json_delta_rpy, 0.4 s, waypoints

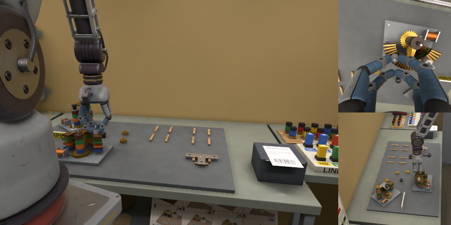R 658 197 99, -1 0 -100, -42 91 0, 12, tips 18 -13 146, 18 15 146, -18 7 144, -18 -7 144. Base. Camera 84 -312 388, 87 38 -31, 40 -92 1

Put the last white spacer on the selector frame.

{"arm": {"position": {"x": 0.1, "y": 0.1, "z": -0.4}, "rotation": {"roll": -0.3, "pitch": 0.0, "yaw": 0.6}, "grip": 0.13, "thumb": {"thumb_x": 0.0, "thumb_y": -2.1, "thumb_z": 0.3}, "index": {"index_x": 0.0, "index_y": 2.4, "index_z": 0.4}, "middle": {"middle_x": 0.0, "middle_y": 2.3, "middle_z": 0.3}, "ring": {"ring_x": 0.0, "ring_y": -2.3, "ring_z": 0.3}}, "base": {"forward": 0.0, "left": -0.3, "turn_left": 0.0}}
